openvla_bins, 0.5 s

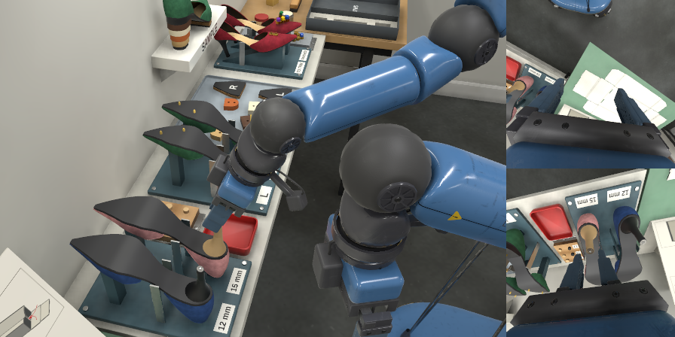R -61 77 820, -42 61 67, -23 64 -73, 29. L 108 167 567, -1 75 66, 15 66 -74, 94. Camera 761, 1 -75 -66

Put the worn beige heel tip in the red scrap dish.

128 136 134 128 128 128 80 128 128 128 128 128 128 255
